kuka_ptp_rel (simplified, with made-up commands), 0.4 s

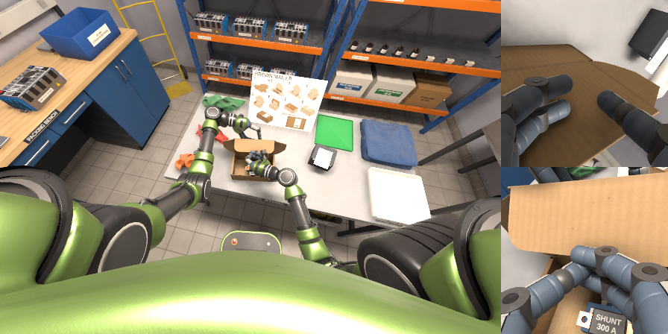R joints -19 -13 110 66 -51 48, 517 22 164, 80 38 -46, 33 -93 -18, 0, tips 0 -2 142, 12 -2 143, -12 1 144. L joints -1 26 68 81 -90 106, 604 8 171, -14 -65 -75, 15 -76 63, 20, tips 0 19 146, 12 -18 147, -12 -19 147. Torso joints 703. Base. Camera 95 4 868, 45 3 -89, 6 -100 0

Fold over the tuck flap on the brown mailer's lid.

R: PTP_REL {A1 1.04, A2 3.77, A3 -12.40, A4 18.50, A5 1.70, A6 -31.75}
R: SET_thumb({thumb_x 0.0, thumb_y 4.4, thumb_z -3.8})
R: SET_index({index_x 0.0, index_y -4.2, index_z -3.3})
R: SET_middle({middle_x 0.0, middle_y -3.7, middle_z -2.4})
L: PTP_REL {A1 -0.02, A2 -0.18, A3 0.35, A4 -0.01, A5 0.00, A6 0.12}
L: GRIP(20.0)
